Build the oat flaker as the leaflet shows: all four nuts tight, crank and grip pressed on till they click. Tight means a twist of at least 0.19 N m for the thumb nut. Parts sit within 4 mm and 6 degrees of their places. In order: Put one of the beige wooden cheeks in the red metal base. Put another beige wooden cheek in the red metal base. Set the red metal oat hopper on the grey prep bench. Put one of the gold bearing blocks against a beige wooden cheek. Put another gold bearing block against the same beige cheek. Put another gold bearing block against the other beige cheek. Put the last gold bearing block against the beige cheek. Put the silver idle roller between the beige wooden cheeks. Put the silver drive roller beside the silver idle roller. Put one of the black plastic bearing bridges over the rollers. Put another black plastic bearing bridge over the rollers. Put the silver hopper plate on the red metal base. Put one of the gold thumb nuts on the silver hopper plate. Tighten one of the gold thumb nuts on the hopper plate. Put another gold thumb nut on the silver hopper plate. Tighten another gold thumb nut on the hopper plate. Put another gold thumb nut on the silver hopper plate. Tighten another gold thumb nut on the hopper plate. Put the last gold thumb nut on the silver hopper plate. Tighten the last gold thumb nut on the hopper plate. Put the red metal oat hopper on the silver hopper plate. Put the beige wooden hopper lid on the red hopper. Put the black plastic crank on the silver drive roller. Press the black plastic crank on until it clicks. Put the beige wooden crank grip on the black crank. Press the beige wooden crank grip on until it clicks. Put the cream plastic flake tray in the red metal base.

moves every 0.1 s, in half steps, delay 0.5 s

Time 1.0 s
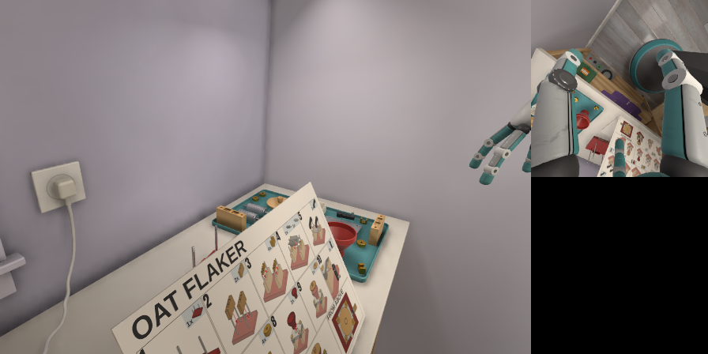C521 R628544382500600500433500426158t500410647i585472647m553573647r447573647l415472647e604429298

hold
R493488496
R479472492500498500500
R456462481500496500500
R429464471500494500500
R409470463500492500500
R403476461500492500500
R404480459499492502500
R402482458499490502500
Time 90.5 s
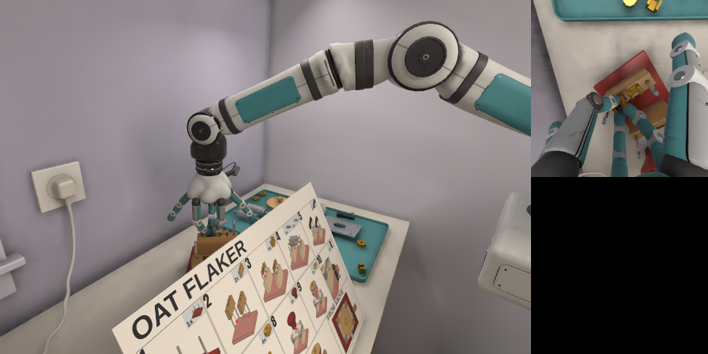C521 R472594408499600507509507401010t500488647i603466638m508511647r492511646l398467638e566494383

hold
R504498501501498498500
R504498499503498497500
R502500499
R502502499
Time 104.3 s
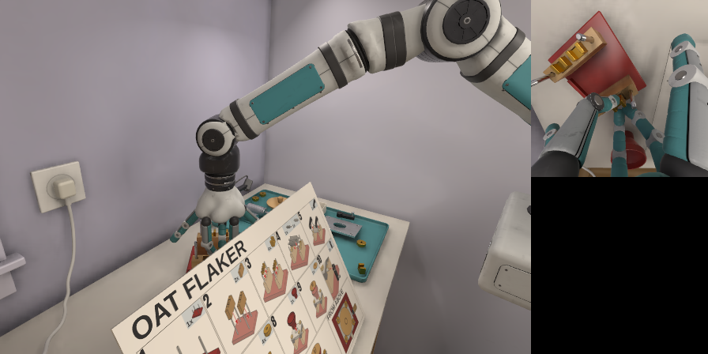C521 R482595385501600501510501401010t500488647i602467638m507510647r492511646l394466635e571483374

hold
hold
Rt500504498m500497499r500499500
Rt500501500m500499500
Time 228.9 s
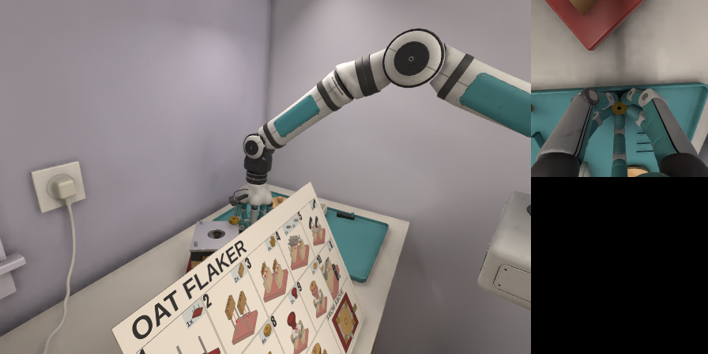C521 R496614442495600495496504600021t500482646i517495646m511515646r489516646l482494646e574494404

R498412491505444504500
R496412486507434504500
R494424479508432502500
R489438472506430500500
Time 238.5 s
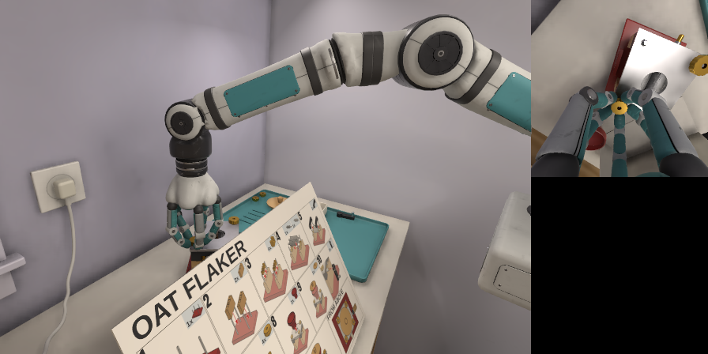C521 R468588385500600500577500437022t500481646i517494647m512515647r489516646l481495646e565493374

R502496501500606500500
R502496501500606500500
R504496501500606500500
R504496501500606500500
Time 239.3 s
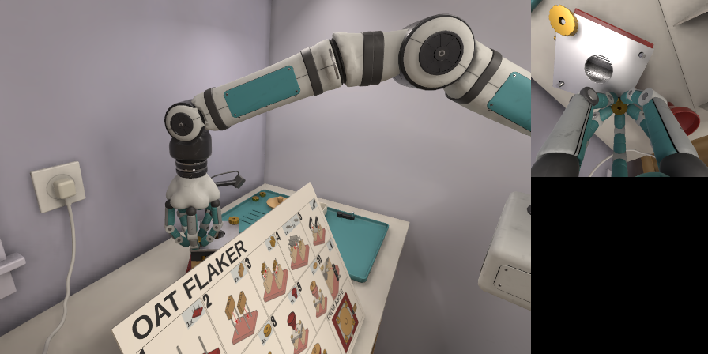C521 R468588385500600501437501422021t500481646i517494646m511514646r489515646l482495646e565493374

R504496501500608500500
R504496501500606500500
R504496501500606500500
R504496501500606500500
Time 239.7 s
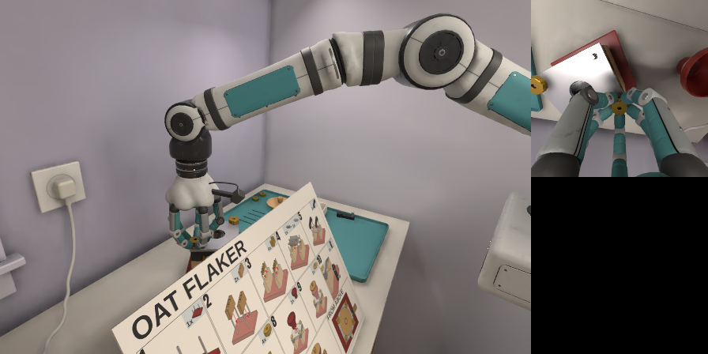C521 R468588385500600500401501489021t500481646i517494646m511514646r489515646l482495646e564494374

R504496501500606500500
R504496501500606500500
R504496501500606500500
R504496501500606500500
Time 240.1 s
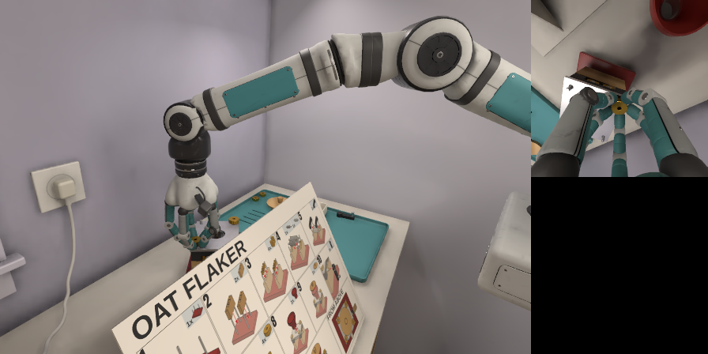C521 R468588385501600500429500570021t500481646i517494646m511514646r489515646l482495646e564494374

R504496499500606500500t500508496i489505494m492490494r506490494l511501495
R504496499502606501500
R504496499502606501500
R504496499500606500500i490505495m493491494r505490495l510502495
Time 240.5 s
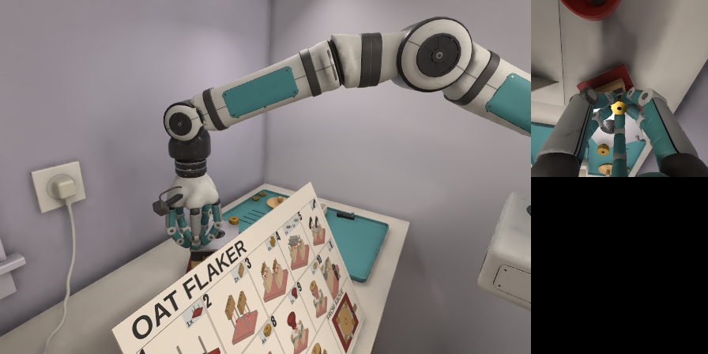C521 R468588385501600500490501599021t500481646i517494646m511514646r489515646l482495646e564494374

R504496499500600500500t500504498i495502497m496495497r503495497l505501497
R504496499500590500500t500499500i499500500m500500499r501500500l500501500
R502496499500562500500i501500500m500501500r500501500l499500500
R502496501500528500500m500501500r499501500
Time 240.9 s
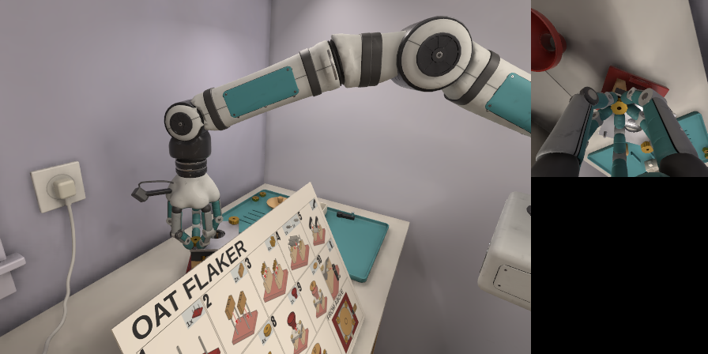C521 R468588385500600500570500571021t500481646i517494646m511514647r489515646l482494646e565494374

Rt500499500i501500500m500501500l499499500
Rt500498500i501500500m501501500r499501500l499499500
Rt500497500i503499500m502503500r498502500l497498500
Rm501502500
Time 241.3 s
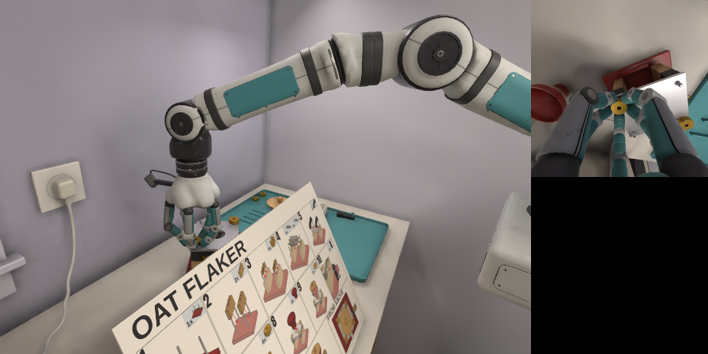C521 R468588385500600500598500519023t500480646i518493647m512515647r489516646l481495646e565494374

R504498499500496500500i503499500m501503500l498499500
R504498499499470502500i502500500r499501500
R502498501499438502500
R504498501500414500500t500499500
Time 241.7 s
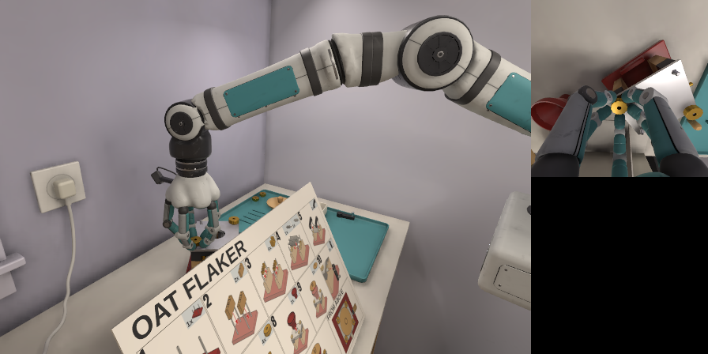C521 R468588385500600500599500513027t500478646i520493647m513516647r488517646l479494647e564494374

R504498499500400500500
R502496499500396500500
R502496501500394500500
R504498501500394500500
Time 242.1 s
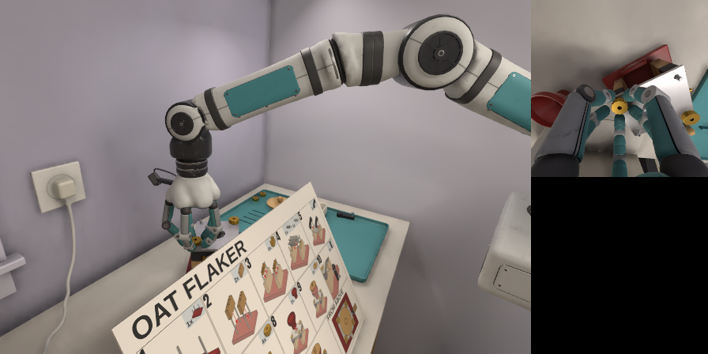C521 R468588385500600499594501535031t500477646i522492647m514519647r486519646l477493647e565493374

R504498501499394502500
R502498501498394501500
R502496499500394500500
R502498499500394500500
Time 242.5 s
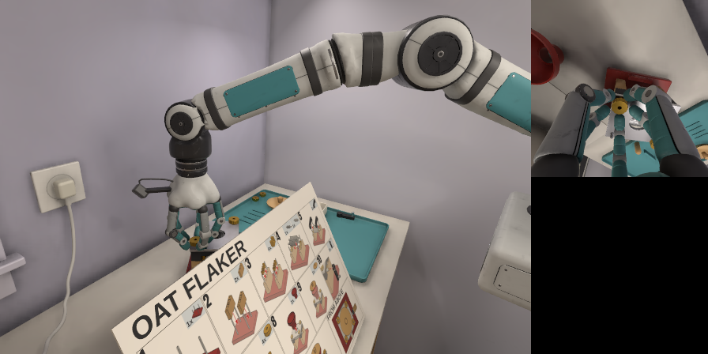C521 R468588385501600500535500594032t500476646i523492647m514519647r486519646l477493647e564494374

R502496499500394500500
R504498501500394500500
R504498501500394500500
R504498501500394500500
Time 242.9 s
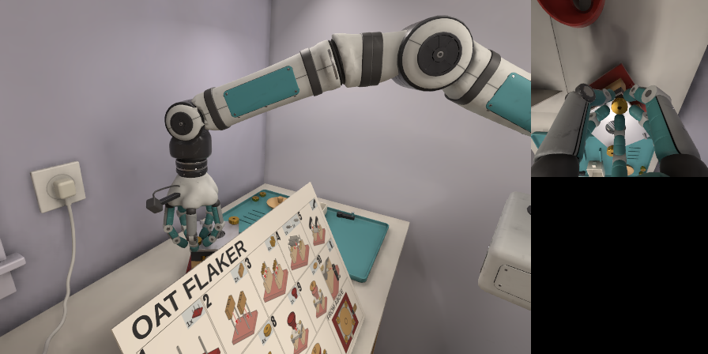C521 R468588385501600500458500591032t500476646i523492647m514519647r486519646l477493647e564494374

R502496499500394500500
R502496499500394500500
R502498501500394500500
R504498501500394500500
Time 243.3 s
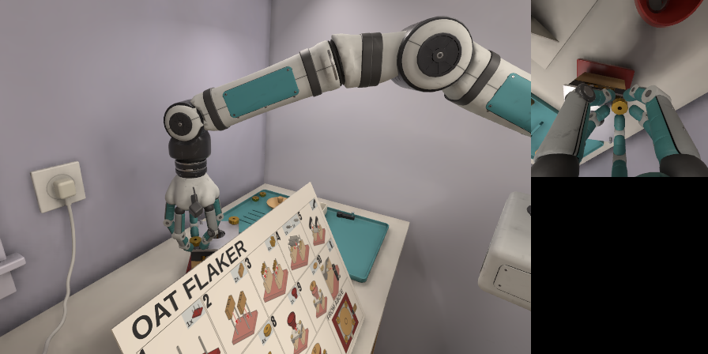C521 R468588385501600500406501535032t500476646i523492647m514519647r486519646l477493647e564494374

R504498501499394502500
R502496499499394502500
R504498499500394500500
R504498499500394500500
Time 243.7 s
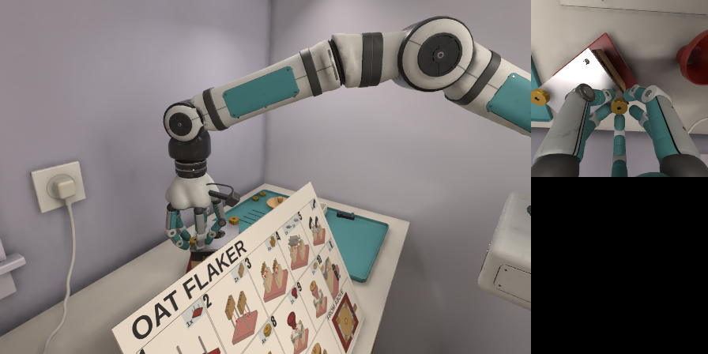C521 R468588385501600501409501458032t500476646i523492647m514519647r486519646l477493647e564494374

R504498501500394500500
R502496501500394500500
R502498501500394500500i499501500m499499500l501500500
R504498499500394500500t500504500i495502500m497496500r502497500l504501500
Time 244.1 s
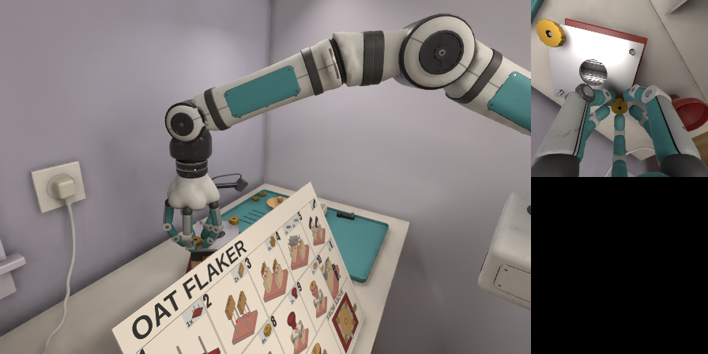C521 R468588385500600501456500410032t500476646i523492647m514519647r486519646l477493647e565493374

R504498499500396500500t500505500r503496500l505501500
R504496499500400500500t500505500i494502500m497495500l505502500
R502498501500408500500t500505500i494502500m496495500r503496500l505502500
R502498501499434502500t500500499i499500499m496495500r503496500l500501500
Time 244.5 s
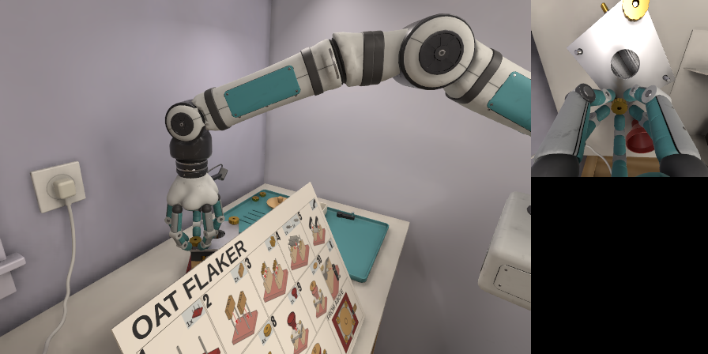C521 R468588385500600500533500406032t500476646i523492647m514519647r486519646l477493647e565493374

R502498499499468502500t500502499i495501498m498496498r502497499l504502498
R502500499500510500500t500505497i490502494m495492494r505493495l509503495
R502500501500550500500t500510496i486504493m493490492r507491493l513504493
R502498501500580500500t500510495i486504492m492490492r507490493l514504492
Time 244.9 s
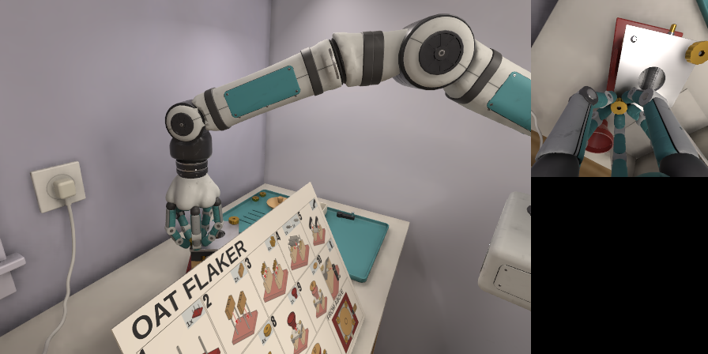C521 R468588385500600500591500458023t500480647i518495648m511515648r489516647l481494648e565493374

R502496501500596500500t500509496l513503493
R502496501500604500500t500508496r506490494l513502493
R502496501500606500500
R502496501502606501500
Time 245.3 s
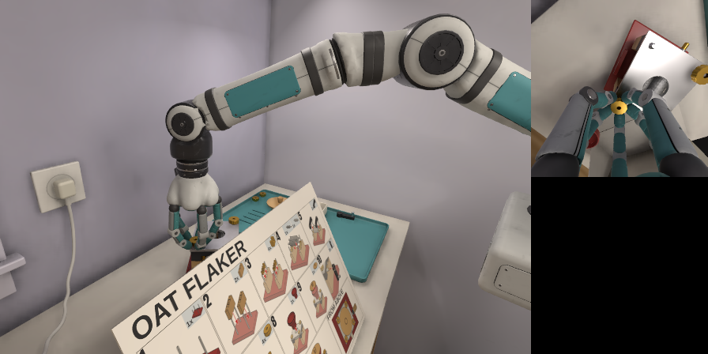C521 R468588385500600500587500450021t500481646i517494647m511514647r490515646l482495647e565493374

R504496501502606501500
R504496501500606500500
R504496501500606500500
R504496501500606500500
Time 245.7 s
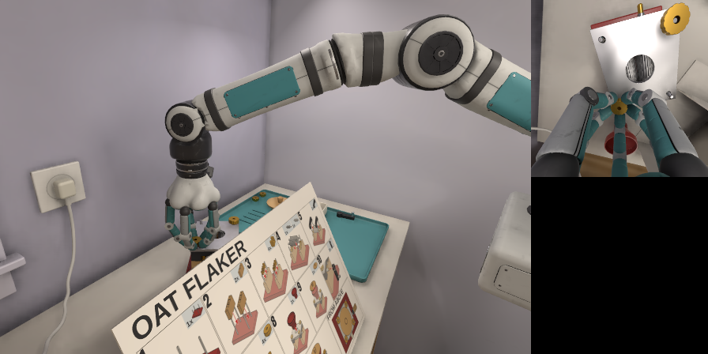C521 R468588385500600500520500402020t500481646i517495647m511514646r490515646l482495646e565494374

R504496501500606500500i487504493l513501493
R504496501500606500500
R504496501500606500500
R504496501500606500500
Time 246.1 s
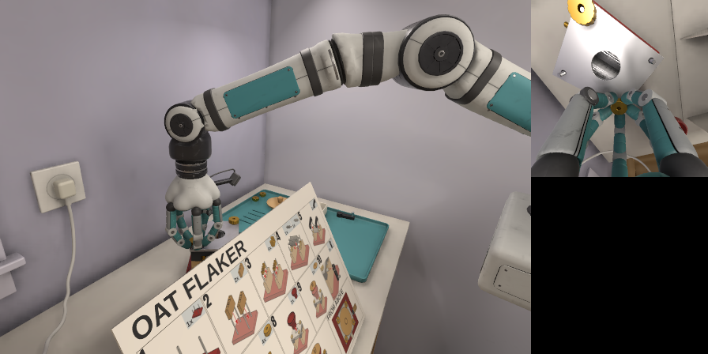C521 R468588384500600501454501411020t500481646i517495647m510514646r490515646l482495647e564494374

R504496501500608500500
R504496501500608500500
R506496502500606500500
R506496500500606500500
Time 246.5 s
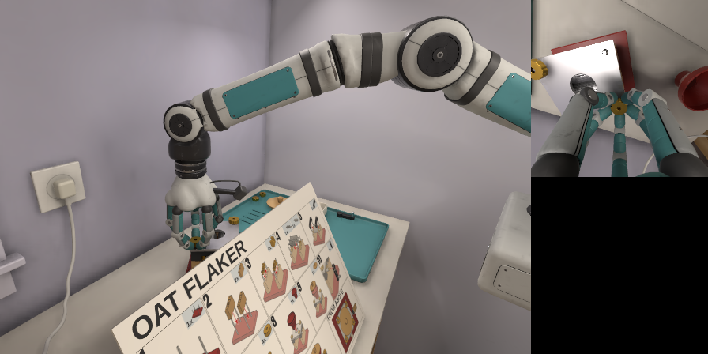C521 R468588385501600500402501479021t500481646i517495647m510514646r490515646l482494646e564494374

R504496499500606500500
R504496499500606500500
R504496499500606500500
R504496499500606500500m491490493r506489493l513500494
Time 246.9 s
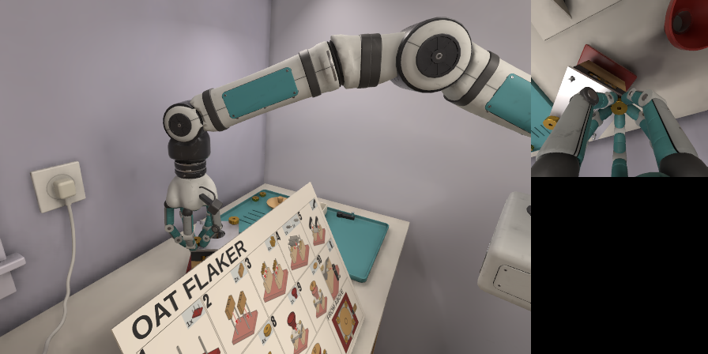C521 R467588385501600500412501547021t500481646i517495647m511514646r490515646l482494646e564494374

R504496499500606500500
R504496499500606500500
R504496499500606500500
R504496499500606500500
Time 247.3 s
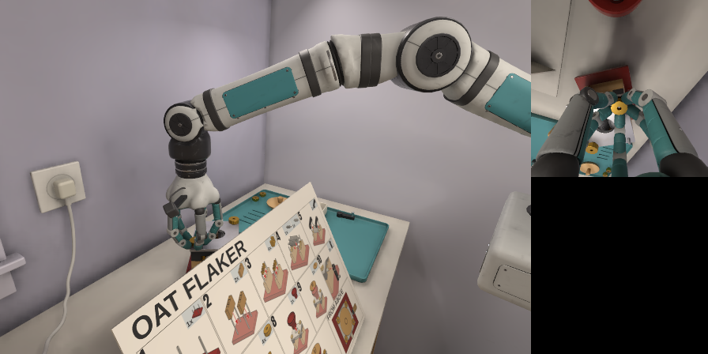C521 R468588385501600499471501596021t500481646i517495647m511514646r490515646l482494646e564494374

R505496497500606500500
R505496497502604501500t500506497i491503495m495493496r505493496l509502496
R502496499500596500500t500502499i497501499m498498499r501498499l503501499
R502496499500578500500t500499500i501500500m500501500r500501500l499500500
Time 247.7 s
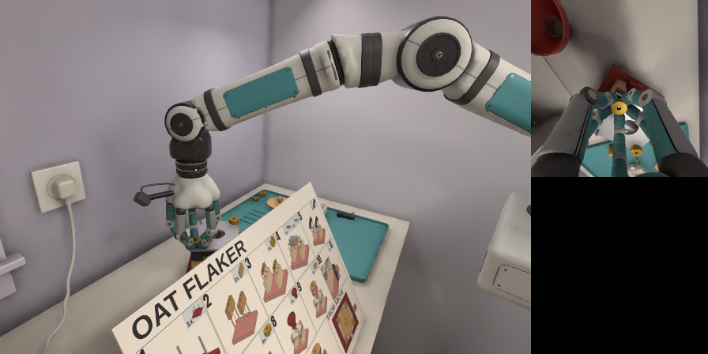C521 R468588385500600499547501588020t500481646i517495647m510514646r489514646l482493647e565494374

R502498499500546500500m500501500r499500500
Rt500499500r499500500
Ri501500499m500501499r499500499l499499499
Rt500497499i503499499m501503499r498502499l497498499
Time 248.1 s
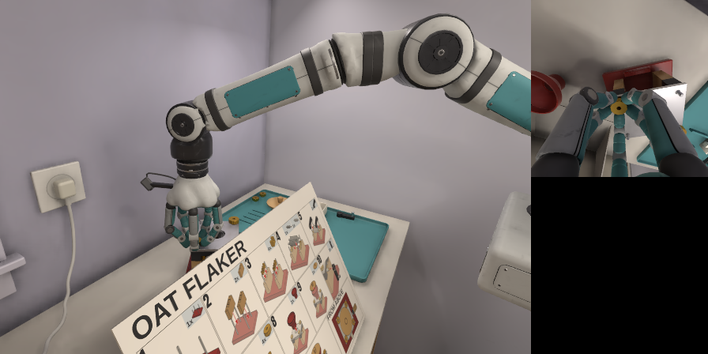C521 R468588385500600499597501525022t500480647i518495647m511515647r489515646l481494647e565493374

Rt500497500i504499499m502503499r497503499l497498500
Ri503499500r498502500
R504496501500498500500i503499500m502502500l499500500
R504496501500472500500i501499500r500501501
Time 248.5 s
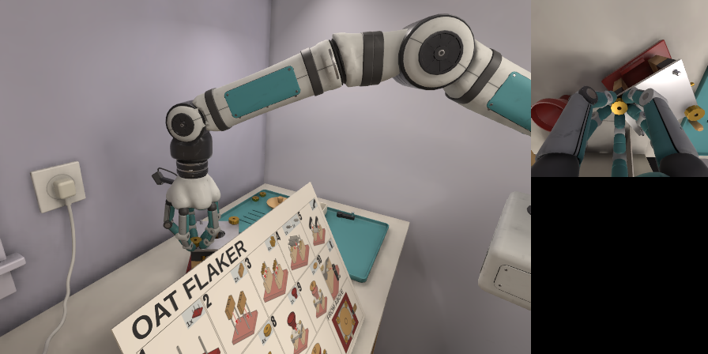C521 R468588385500600500599500512025t500479647i519494647m512516647r488516647l480493647e565493374

R504496501500440500500r500501501l499501500
R502498499500416500500
R502498499500402500500
R504498501500394500500
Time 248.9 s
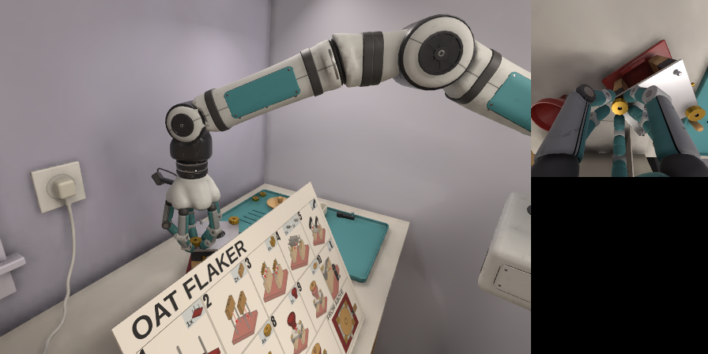C521 R468588385500600500599500513031t500476647i523493646m513519646r486519646l478492646e565493374

R504496501499394502500
R504496501499394502500
R502496501500394500500
R502498501502394501500
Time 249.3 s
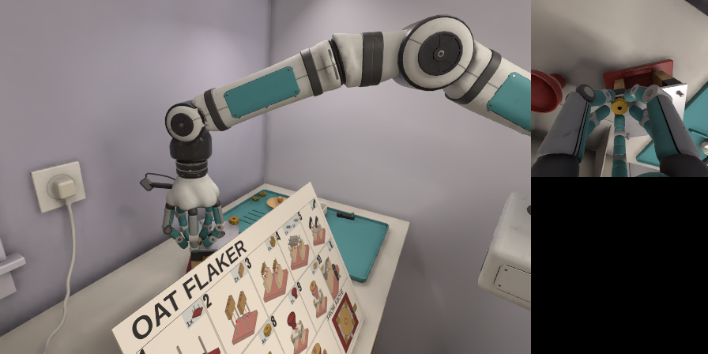C521 R468588384500600500570500572032t500476647i523493646m514520646r486520647l477493646e564494374

R502498499500394500500
R504496499500394500500
R504498501500394500500
R502498501500394500500
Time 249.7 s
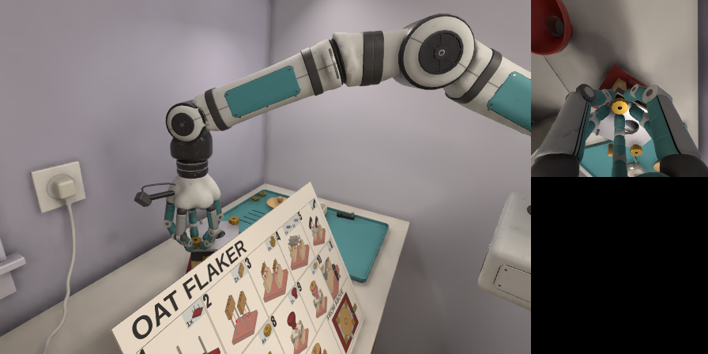C521 R468588385500600500508500600032t500476647i523493646m514520646r486520647l477493646e565494374

R502498499500394500500
R504496499500394500500
R504496501500394500500
R504496501500394500500
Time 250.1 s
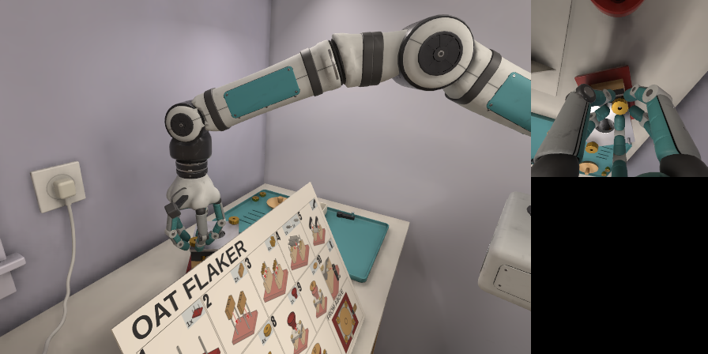C521 R468588385500600500428500569032t500476647i523493646m514520646r486520647l477493646e565493374

R502498501500394500500
R502498499499394502500
R502498499500394500500
R504496501500394500500
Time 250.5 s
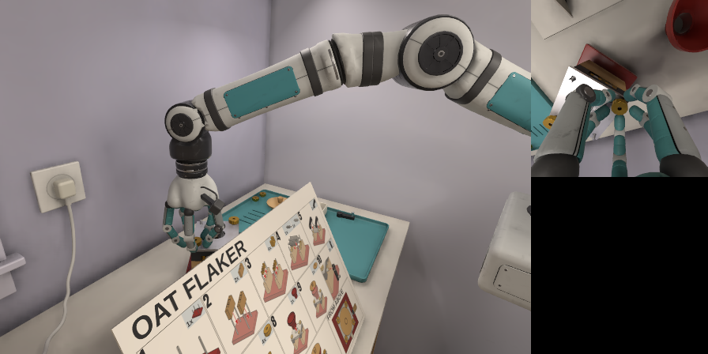C521 R468588385500600500400500508032t500476647i523493646m514520646r486520647l477493646e565494374

R504498501500394500500
R502496501500394500500
R502496499500394500500
R502498499500394500500
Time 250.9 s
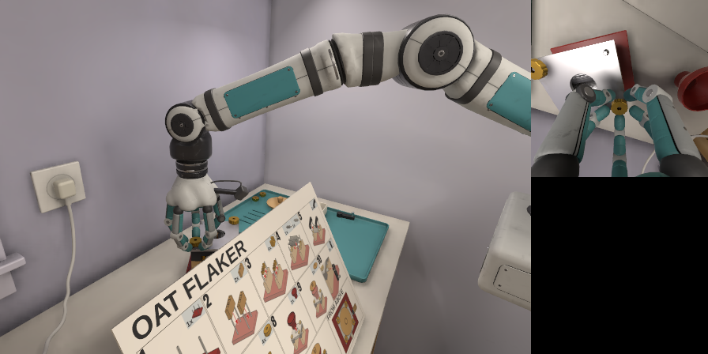C521 R468588385500600500424500435032t500476647i523493646m514520646r486520647l477493646e565493374

R504498501499394502500
R504496501499394502500t500504500i497501500m498498500r502497500l503501500
R504496501500394500500t500505500i496501500m498497500r503496500l504501500
R502498499500398500500t500505500i496501500r503496500
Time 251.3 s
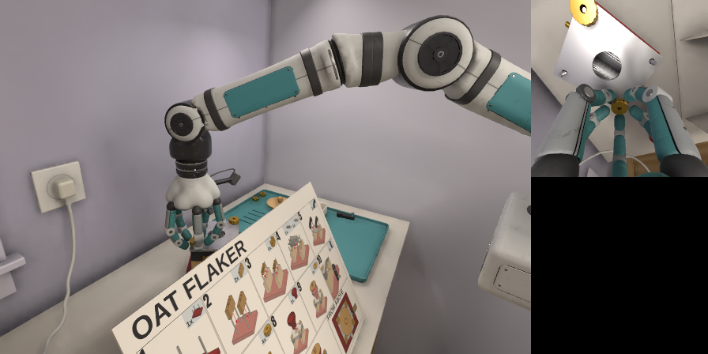C521 R468588385500600500502500400032t500476647i523493646m514520646r486520647l477493646e564494374

R502498499500408500500t500505500i496501500m498497500r503495500l504501500
R502496499500430500500t500500499i496501500m498497500r503495499l504502500
R504498499500464500500t500500499i495502500m498497500r501499499l505502500
R504498501499506502500t500502499i499500500m501500500r502498499l501501500
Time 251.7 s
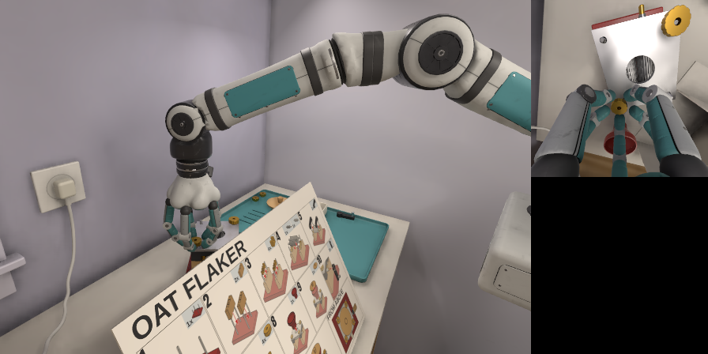C521 R468588385500600500565500424028t500479647i521493646m513518646r487518647l479493646e565494374

R504498501499546502500t500507498i495502497m498497498r505495497l505502497
R504498501500576500500t500510496i490503494m495493495r508491494l509503494
R504498501500596500500t500511495i487505492m492490493r509488492l513503492
R504498499500604500500m493491494l512502493
